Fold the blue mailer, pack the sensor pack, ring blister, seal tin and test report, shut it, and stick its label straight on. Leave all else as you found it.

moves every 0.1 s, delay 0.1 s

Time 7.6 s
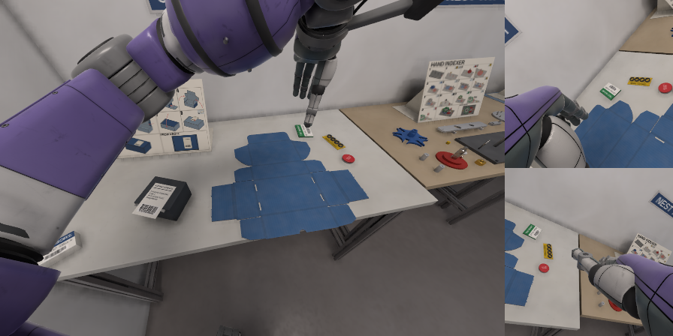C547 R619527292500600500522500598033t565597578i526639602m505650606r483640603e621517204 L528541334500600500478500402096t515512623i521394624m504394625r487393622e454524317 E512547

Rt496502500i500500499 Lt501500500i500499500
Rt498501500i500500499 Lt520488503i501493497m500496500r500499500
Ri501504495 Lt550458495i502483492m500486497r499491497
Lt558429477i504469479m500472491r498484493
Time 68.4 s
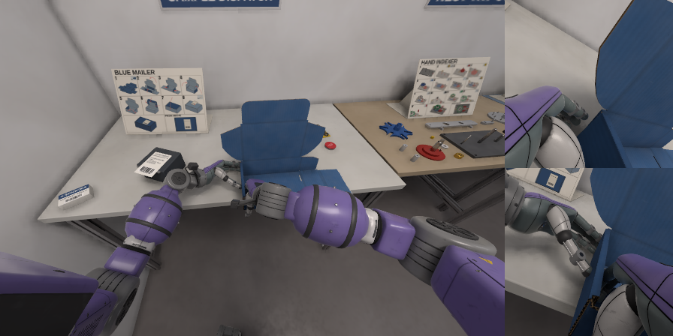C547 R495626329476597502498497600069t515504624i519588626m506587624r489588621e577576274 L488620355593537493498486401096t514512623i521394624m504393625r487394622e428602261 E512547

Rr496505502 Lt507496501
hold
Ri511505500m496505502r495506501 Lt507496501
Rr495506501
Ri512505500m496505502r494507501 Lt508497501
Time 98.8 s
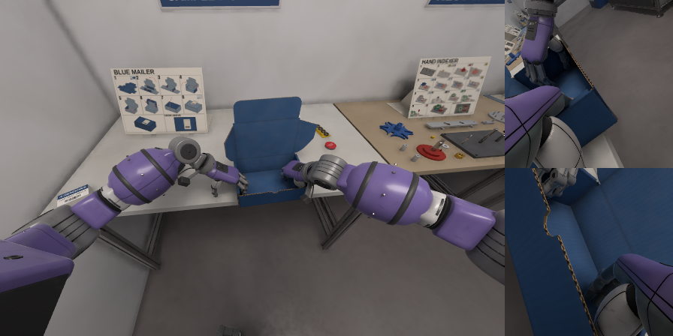C547 R538624347524595521436499577050t520517625i521581626m504581626r488582622e596563269 L480623336498600500400498491081t515501624i521403625m504406625r487405622e408580282 E512547

Rt478480496 Li500509502
R511504502t478481495 Li500509501
Rt478481495
Rt477481495 Li500510501
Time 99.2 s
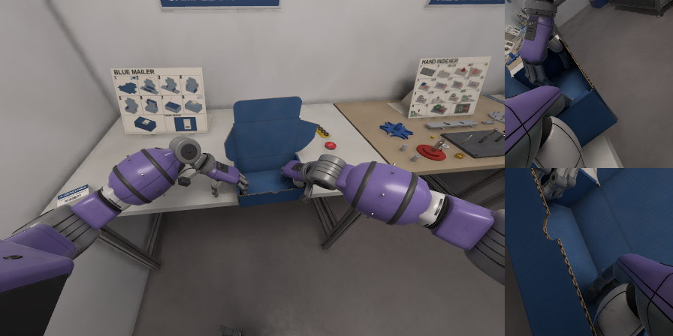C547 R538624347524595521436499577053t518513625i521581626m504581626r488582622e595563269 L480623336498600500400498491080t515501624i521405625m504406625r487405622e408580282 E512547

Rt478482495
Rt477482495 Li500508502
Rt477482494
Rt478483494
Rt479484495
Rt480487495
Rt482489496
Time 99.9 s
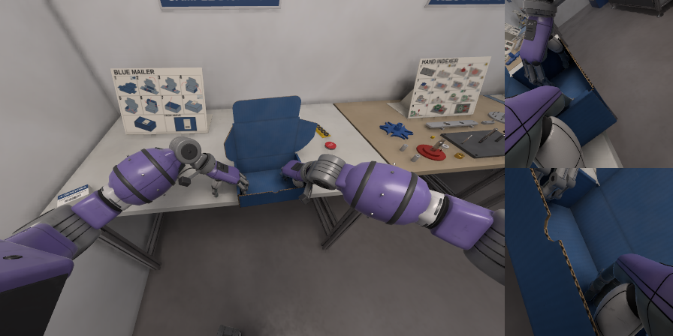C547 R538624347524595521437499577053t516513624i521581626m504581626r488582622e595563269 L480623336498600500400498491080t515501624i521405625m504406625r487405622e408580282 E512547

Rt484489496
Rt487488497
Rt495492500 Li499509501
R509504502500498499500t496497501i500497500m500497500r500497500 L494503500
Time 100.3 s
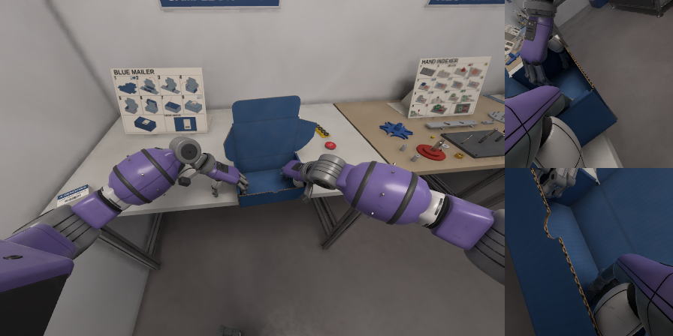C547 R538624347524595520437500577051t518515623i521581626m504581626r488582622e595563269 L480623336498600500400498491080t515501624i521406626m504406625r487405622e408580282 E512547

R501503503499496501500t496503501i500495500m500494500r500495500 L501502500500497498500
R492501504498494503500t493500501i500495500r500495500 L509501500500494498500
R487499505497493504500t495501500m500498500r500496500 L515500499500492497500i500504501
R485496505497494504500t499514498i500491499m500496499 L517497499500493498500i501500500
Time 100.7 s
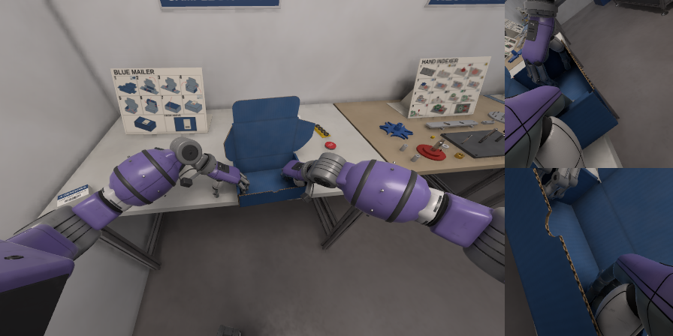C547 R538625348523595519434501575043t517518624i521577626m504576626r488577622e595562270 L481623336498600500401498487076t515501624i520413626m504406625r487405622e409580282 E512547

R491489504496498505500t501525494i499486497m500493498 L512488499500495500500i501494499
R496480504494502506500t499498500i500501500m500499500 L508477499500495501500i500493499
R500468505491505507500i500506501 L506465498499495502500i500494499
R500460506489507508500 L506457498499494502500t500496500i500501499m500503500r500502500
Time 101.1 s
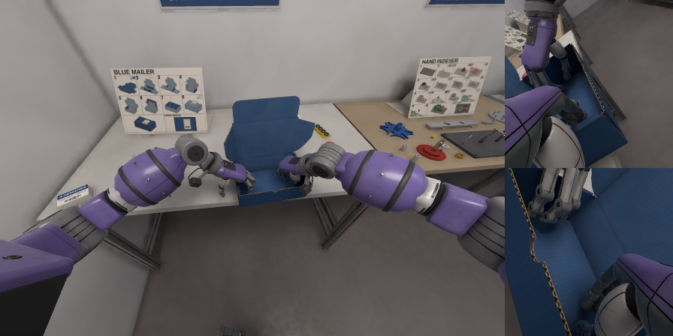C547 R533621350516598514432501573020t516534622i521567624m504571624r488575622e593559273 L486619335498600499402498478078t515501624i521409626m504406625r487405622e410581283 E512547

R501462505489507508500e500479508 L507460499499494502500t500490500i500508500m500508500r500508500
R502472503491505507500e500483506 L509472499499495502500t500497500i500501500m500501500r500507500
R505481502494505504500 L515485500499495502500t500487500i500506500m500504499r500507500
R510488502496506502500 L522493502499494502500t499498500i500502500m500502500r500501500
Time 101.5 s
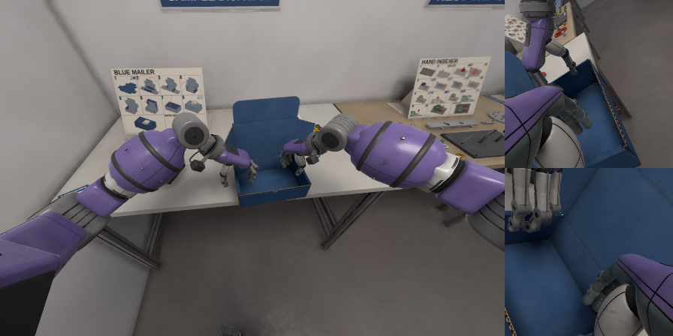C547 R533606351506600499438504578039t515520624i521574625m504574625r488575622e593552276 L489604335496600498405495470068t516494624i521412625m504411625r487412622e412577288 E512547

R519494501497507500500 L532499505499491502500t500496500i500505500m500505500r500504500
R526497499498509500500 L542502506499489502500i500503500m500505500
R524500499498508499500 L543503506499489502500t500491500i500505500m500502500
R517503499499506499500 L537503505500490502500t501477497i500512499m500505499
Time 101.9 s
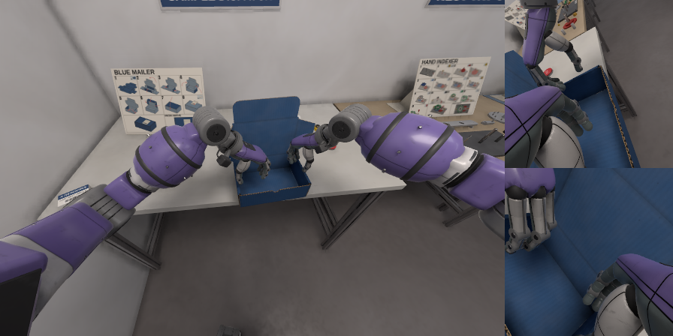C547 R540603351504600494446507584039t515520624i521574625m504574625r488575622e596549274 L502602336493600496409492459059t515490624i521416625m504415625r487416622e424579294 E512547

R508505500 L528507504500492502500t500497500i500502500m500502500
R503507500 L520513502500494501500t500509500i500497500
R500509500 L512522501500495501500t499514501m500499501
R499510500 L505528500499496501500i500497500
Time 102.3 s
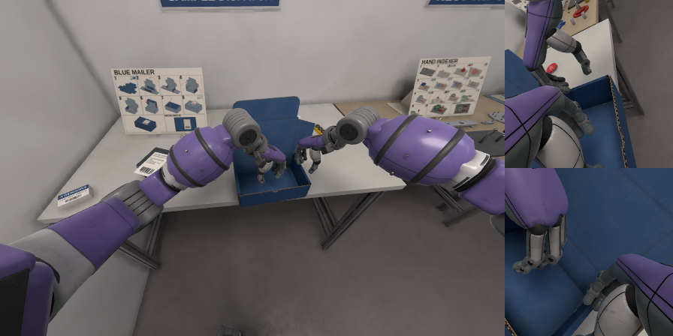C547 R545604351504600493451508587039t515520624i521574625m504574625r488575622e598550273 L514605338491599494415489449047t515482624i521421625m504418625r487417622e436580297 E512547

R499511500 L502521499
R500513499 L500509500500499500500
R501512498m499503501
R501511497m499505503
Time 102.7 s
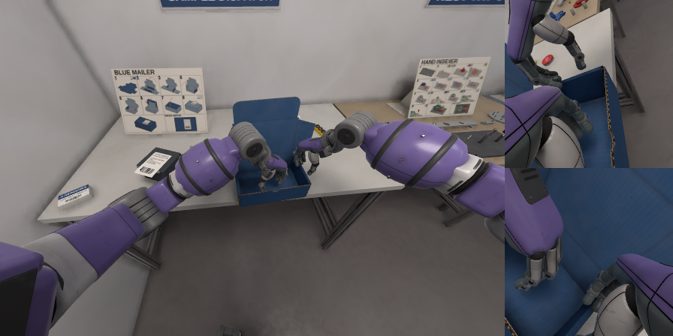C547 R545607352504600494451507587038t515520624i521574625m504571623r488575622e597552273 L516613338490599493417488446056t515489624i521418625m504417625r487417622e437583295 E512547

hold
Rm500507504
Rm500507505
Rm500508505
Rm500509506 L501499500
Rm500510506 L501498500
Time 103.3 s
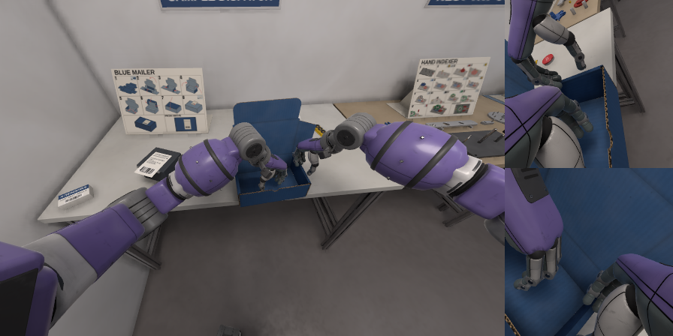C547 R545607352504600495451506587038t515519624i521574625m504571623r488575622e597552273 L515613338490599493417488445056t515489624i521418625m504417625r487417622e437583295 E512547

Rm499511506
Rm499512506
Rm499513506
hold
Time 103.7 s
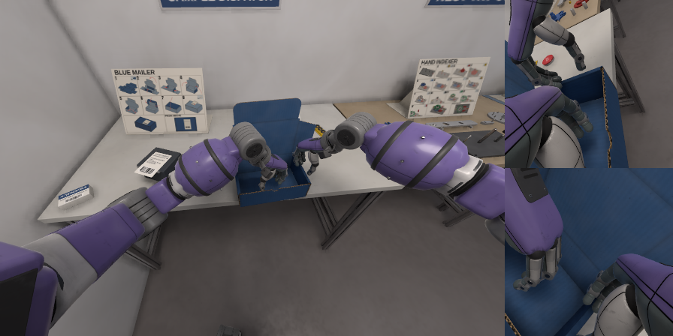C547 R545607352504600495451506587038t515519624i521574625m504571624r488575622e598552273 L515613338490599493417488445056t515489624i521418625m504417625r487417622e437583296 E512547

Rm499514505
Rm499515505
Rm499516505
R502510498 L500505502
R501504500496500500500m499517505 L499517504500499501500
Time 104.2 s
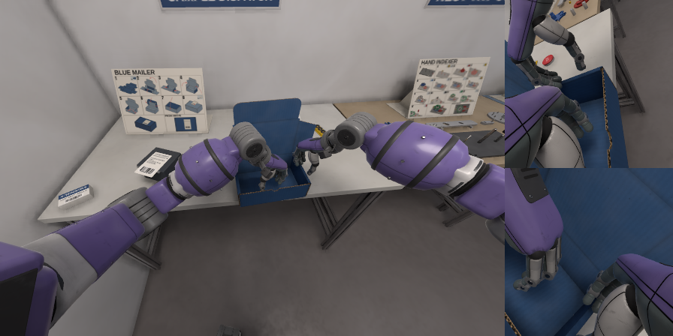C547 R545607352504600495451506587038t515519624i521574625m504571625r488575622e598552273 L516613338490599493417488445056t515489624i521418625m504417625r487417622e437583296 E512547

R501497501496500501500m500518504 L498526506499499502500
R501491503496500502500 L499526506
R505489504497501503500m500510501 L499523504
R511488507498504506500m500497499 L499518501
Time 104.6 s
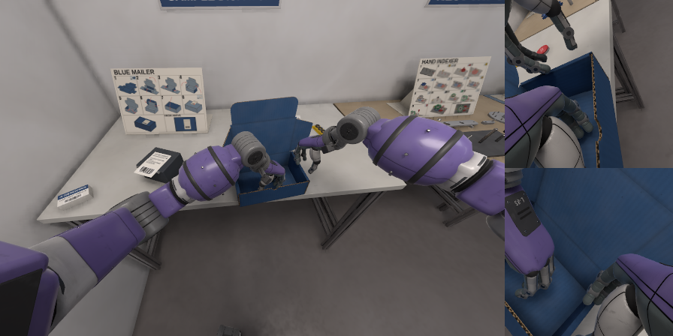C547 R545604352501600491451508587047t515519624i521574625m504588629r488575622e597551273 L515622339488599492418486445056t515489624i521418625m504417625r487417622e438585293 E512547

R520491508498507509500m500488497 L500514499
R528494510498510512500m500487497e509499492 L500512499
R532495511498512514500 L499514499
R534495513498513515500 Li500497501
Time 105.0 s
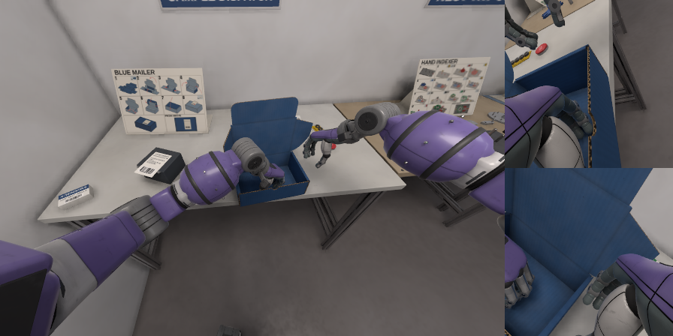C547 R553600356487599490460504591041t515519624i521574625m504576626r488575622e599550272 L515625340490599493418488444053t515489624i521421625m504420625r487417622e438586292 E512547

R532495513498512514500 Li500495501m500496501
R529496511498511513500 Li501494501m500495501
R522497509499508510500 Li501493501m500494501
R511499505499504505500 Li501492501
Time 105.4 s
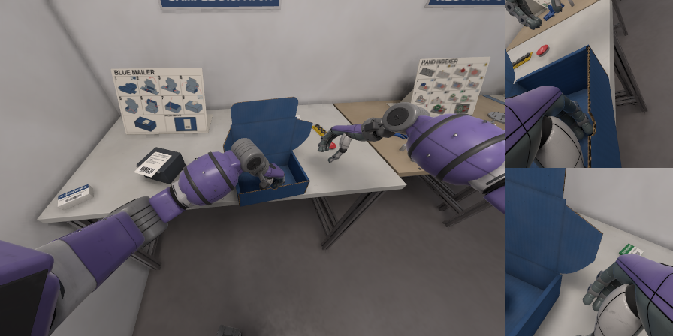C547 R565597360466593491475500597040t515519624i521574625m504575626r488575622e602551269 L516625340491599494418489444053t515489624i521422625m504421625r487417622e437587292 E512547

Lm500493501
Li501491501
Lm500493501
Li501490502m500493502
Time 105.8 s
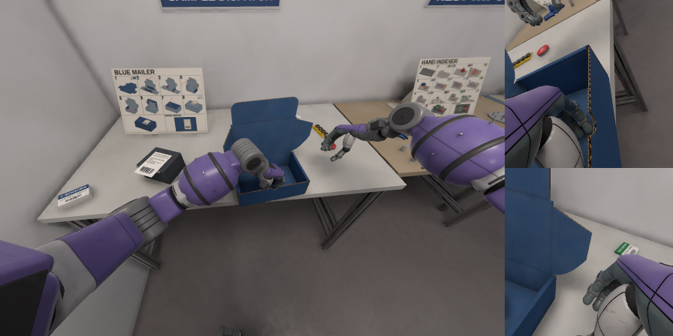C547 R566597360463593491477500597040t515519624i521574625m504575626r488575622e602552269 L515625340491599494418490444054t515489624i521421625m504419624r487417622e437587292 E512547

R501501503500501500500 Li501489502
R497501513501504503500
R493501526501508507500 Li501488500m500494501
R490501535501511511500 Li501487500m500495501
R488500539501512512500
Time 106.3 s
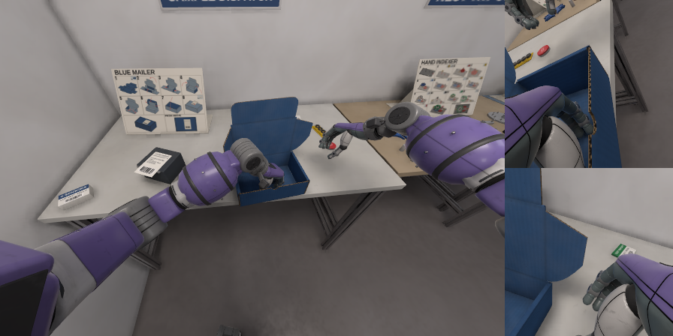C547 R565597365459591494482498598040t515519624i521574625m504575626r488575622e599553272 L515625341492599494418490444055t515489624i521421626m504417625r487417622e437587292 E512547

R487500532500509511500 Li500486499
R486500523500504510500
R485501510498497509500 Li500485499
R483501501497493508500
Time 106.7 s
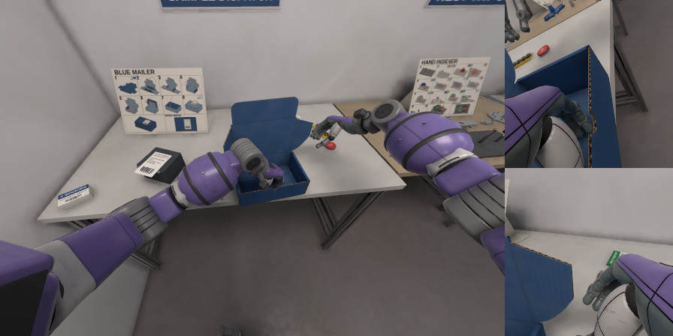C547 R559596378444583500494496600040t515519624i521574625m504575626r488575622e588554280 L515625340492599494417490445055t515489624i521420625m504417625r487417622e437587292 E512547

R487502493498492506500 L499513498i501485500m500496502
R494505488498493504500
R499508484498494502500 Li501485500
R500508482498494501500
